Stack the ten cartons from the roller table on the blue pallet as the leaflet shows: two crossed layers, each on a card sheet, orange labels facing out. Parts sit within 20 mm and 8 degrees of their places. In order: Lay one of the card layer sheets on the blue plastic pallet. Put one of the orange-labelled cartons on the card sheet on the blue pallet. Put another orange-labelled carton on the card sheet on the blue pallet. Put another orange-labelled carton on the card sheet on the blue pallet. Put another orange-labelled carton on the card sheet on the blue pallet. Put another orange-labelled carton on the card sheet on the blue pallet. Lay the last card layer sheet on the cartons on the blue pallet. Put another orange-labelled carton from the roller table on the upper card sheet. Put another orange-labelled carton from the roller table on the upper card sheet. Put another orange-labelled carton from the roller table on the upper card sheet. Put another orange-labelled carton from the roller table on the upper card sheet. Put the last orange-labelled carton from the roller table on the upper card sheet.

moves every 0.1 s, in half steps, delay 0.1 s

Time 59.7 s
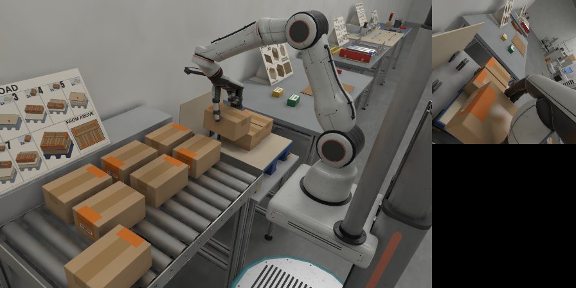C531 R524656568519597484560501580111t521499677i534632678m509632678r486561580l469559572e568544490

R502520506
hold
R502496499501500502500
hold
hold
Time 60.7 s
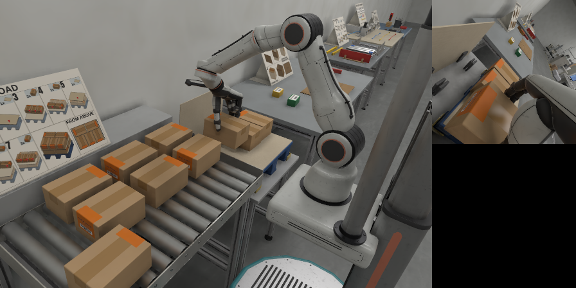C531 R525669571520597485557501582111t521499677i534632678m509632678r486561580l469559572e564548494

R500570500
R502560499
R502546499
R500528500
R500518500
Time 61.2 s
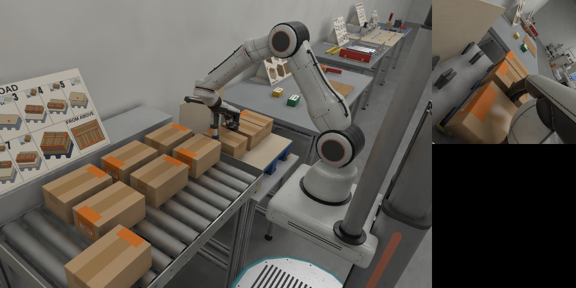C531 R525686571520597485557501582112t522499677i534632678m509632678r486561580l469559572e558554499

R501508497
hold
R501506497
hold
R503508497t502525501i499486501m500487500
Rt501508501i500495501m500496500
Rt500499500i500501500m500501500
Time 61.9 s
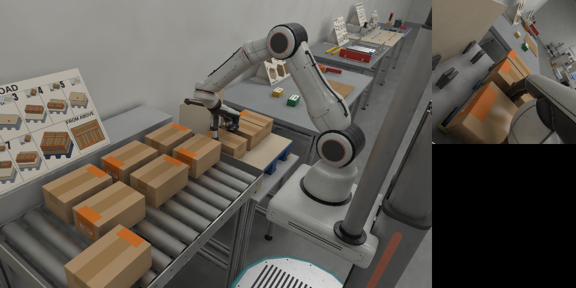C531 R525687571519597485558501582113t520498677i533632678m508632678r486561580l469559572e558554499

R503506495t500499500i500501500m500501500
R503502495501498497500t500499500i500502500m500501500
R500496494505498496500t500499500i500502500m500501500
R499492492512500492500t500495500i500505500m500507500r500499502l500499502
R497482490520500485500t501492500i500506501m501512500r500500505
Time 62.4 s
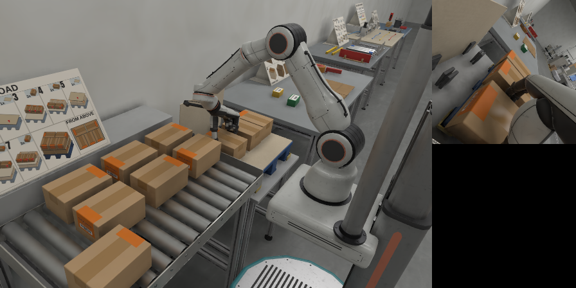C531 R525687570522597490557495582122t520494677i533637678m508637678r486561580l469559573e556555498

R494474487527500481500t501494500r500498505l501497507
R493470485531500480500i500504500m500504500r500497509l501499504
R496474487529502480500t501497499m500499500l502497505
R501478497526502481500t500496499r500499507l501498504
R509484508519500486500r500500503l501498504
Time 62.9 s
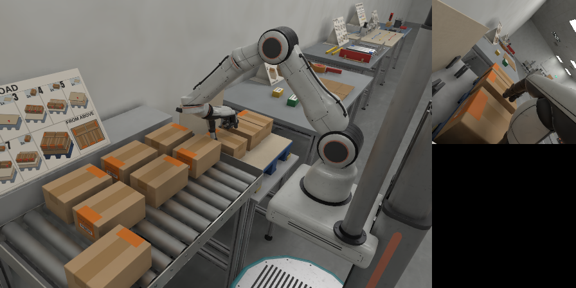C531 R524679570539591515554465577135t521489676i533644678m509645678r486557591l470555580e549558493

R517492520512500490500t500499500r500500503
R524496528506500494500t500501500l500501502
R525496532505500496500t501504501
R524496528505500496500t501506502l500501502
R516498516t501506502
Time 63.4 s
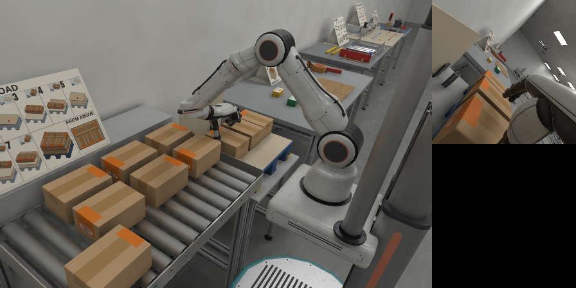C531 R530678577544587521551457574136t521487676i533644678m509645678r486557594l470555584e549559495

Rt501505502
Rt500504501
hold
R502496499t500502501i500499500m500497500
R499480496t500504501m500498500r500500499l500500499
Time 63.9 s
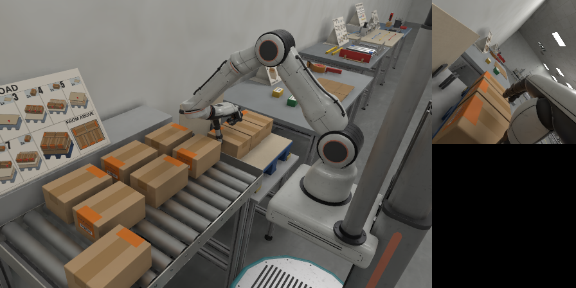C531 R530677577544587521551456574134t522488676i533644678m509644678r486557594l470555585e549559496

R495460491t500511502i500496501m500495500r500500497l500501497
R493438483501496502500t500518504i500493502m500492501r500500496l501501496
R489428478502490506500t500515503r500500496l501501496
R481424474503480510500t500492498i500502499m500503500r500500503l500500502
R476428470504472511500r500500503l500500503
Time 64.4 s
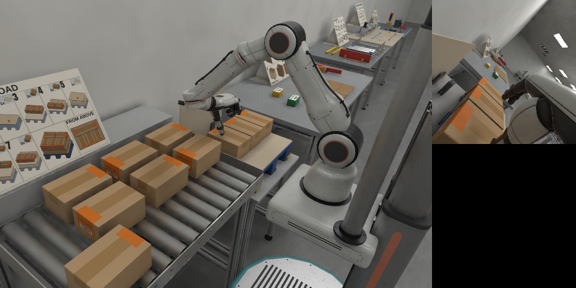C531 R526662573538589526546457578112t522504680i533638680m509637679r486557590l470556581e558549487

R469438464504468513500
R464448461502466514500r500500501l500499502
R462458460502466514500
R460462460500466515500
R459466458500466515500
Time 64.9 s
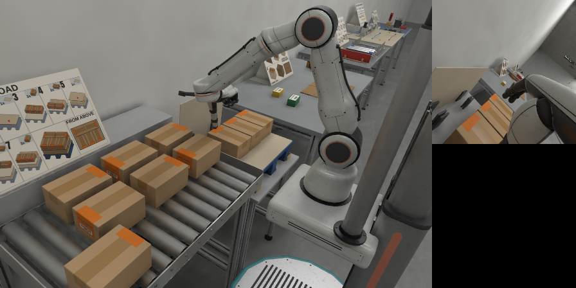C531 R515648564517591537525459588130t522491677i533642678m509642678r486557594l469555585e574537474

R457470457499466515500
R455476458497468516500
R453478458496468514500
R452480456494466514500
R450482455495466516500
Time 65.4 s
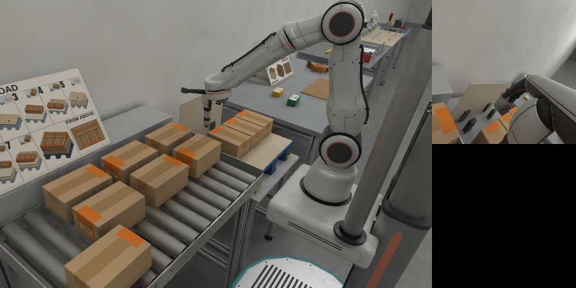C531 R500642552493593537501463593130t522491677i533642678m509642678r486557594l469555585e587532467

R448484456493466517500
R446486454490466516500
R445490453490466514500
R443492453490468514500
R439494452487468512500
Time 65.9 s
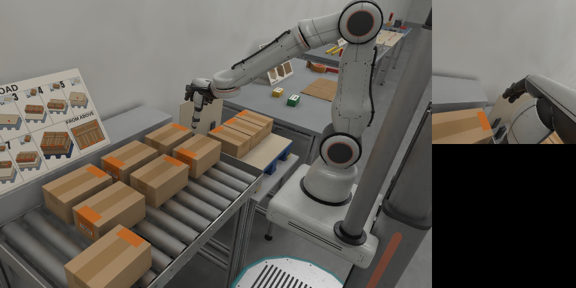C531 R483639538471593524476469592130t522491677i533642678m509642678r486557594l469555585e594530464

R437496453485466511500
R434498452485466511500
R432500452484468509500
R430504451483468507500
R429506449483466505500
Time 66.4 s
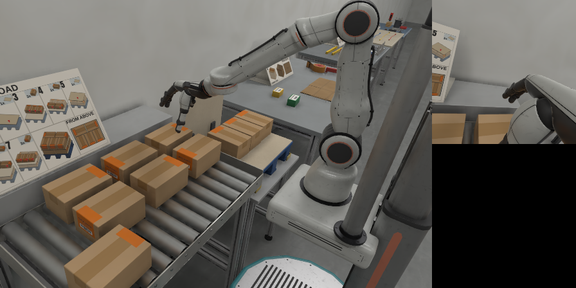C531 R464640523460592500451478584130t522491677i533642678m509642678r486557594l469555585e590531465

R427510448482466504500
R425512448482468504500
R420516448482468502500
R421520450481468500500
R424530453482470497500
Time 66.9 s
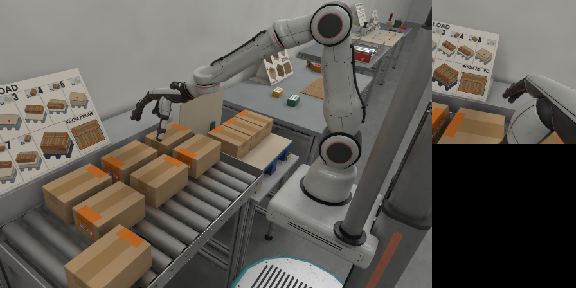C531 R444647507465590473427491567130t522491677i533642678m509642678r486557594l469555585e574536472

R435538460484474497500
R454536473487482498500
R472528486491490499500
R488514495
hold
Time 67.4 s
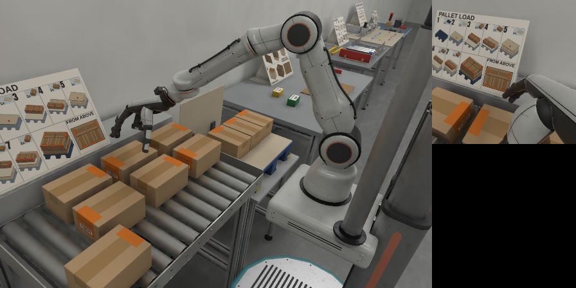C531 R433656499473588460417500556130t522491677i533642678m509642678r486557594l469555585e561543477

hold
hold
hold
hold
hold
R503498503
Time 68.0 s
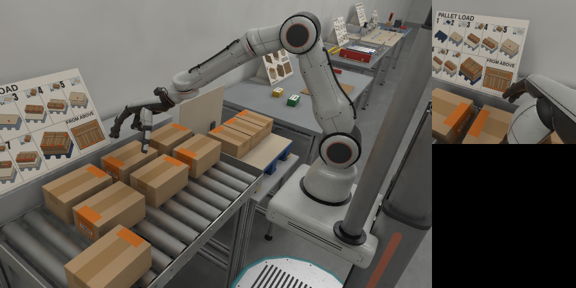C531 R433656499472587460417500556130t522491677i533642678m509642678r486557594l469555585e561543477

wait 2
R502498499
hold
R503508501
R506526504
R506540506
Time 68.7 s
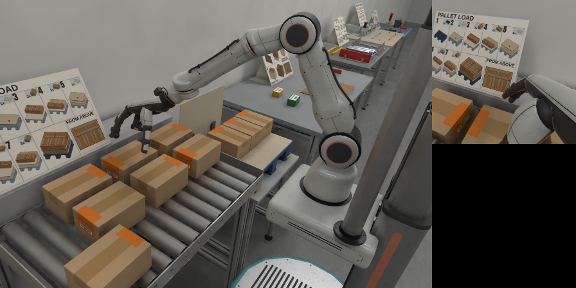C531 R433657500473587460417500556130t522491677i533642678m509642678r486557594l469555585e560544478

R504546507500500500500
R503546503
R503542501
R503528501
hold
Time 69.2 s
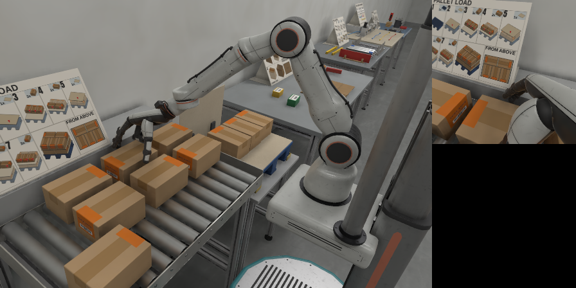C531 R434670500473587460417500556130t522491677i533642678m509642678r486557594l469555585e554548481

hold
hold
hold
R502504499t500505500i500496500m500496500
R502510499
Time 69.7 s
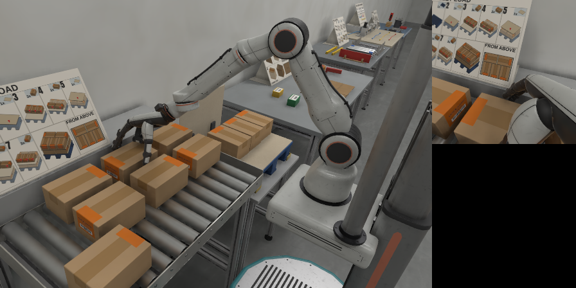C531 R434671501473587460417500556128t522492677i533641678m509641678r486557594l469555585e554549481

R502510499m500496500
R502506499t500504500i500502500m500496500
Rt500504500m500495500
Rt500504500m500501500
Rt500504500m500501500
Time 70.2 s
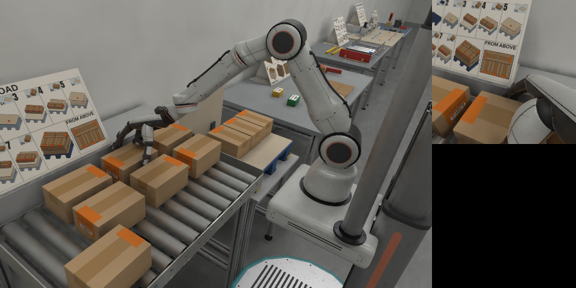C531 R434673500473587460417500556119t522500677i533641678m509639678r486557594l469555585e553549481

Rt500505501i500498501m500497500l501500499
Rt500517501i500491502m500488500r499501497l501501497
Rt501529500i499485502m500482499r500500496l501501496
Rt501533500i499484502m500481500r500500496
Rt501533499m500481499r500500496l501501496
R503496501i499486501r500500496
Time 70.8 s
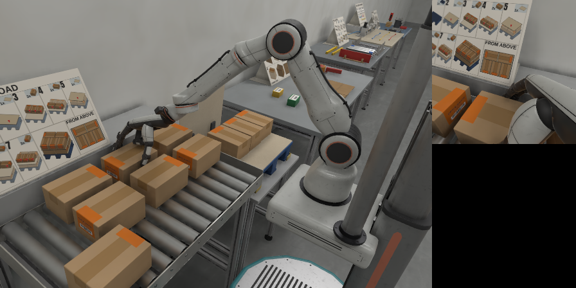C531 R434673500473587460417500556112t522503677i533637679m509636678r486557589l470556580e553549481

R503494501r500500496l501501497
R503486501r500501496l500501497
R503472501
R503454501r499501496l500501497
R507432502
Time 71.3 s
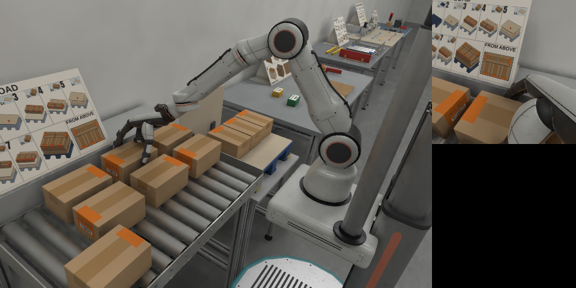C531 R434668500473587460417500556112t521503677i533636679m509636678r486558583l470558575e556547480

R514410504r499501497l500501497
R528398510
R543400516r500502498l500501498
R560410523
R572420529
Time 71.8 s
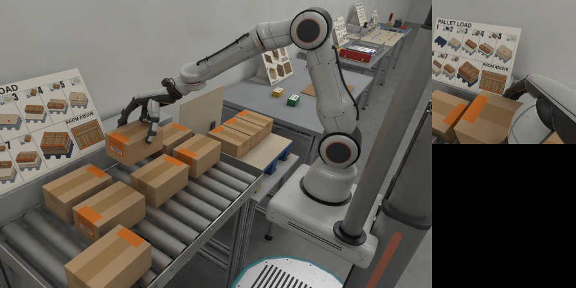C531 R442644504472587460418499557112t521503677i533636679m509636678r486560580l469560572e572538475

R584434534i500487502r499502499
R591446536
R598458538
R601468539
R601478541
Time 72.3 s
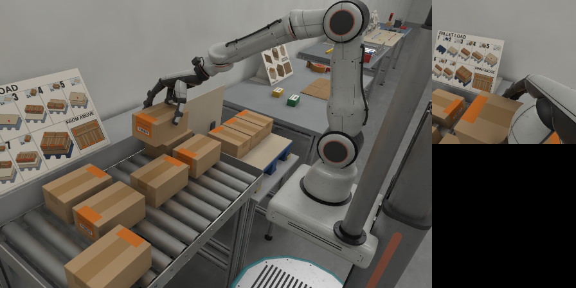C531 R466630513471587460418499557112t521503677i533636679m509636678r485561579l469560572e591531469

R601486541
R603492540501498496500
R605496540
R605502540
R603506540
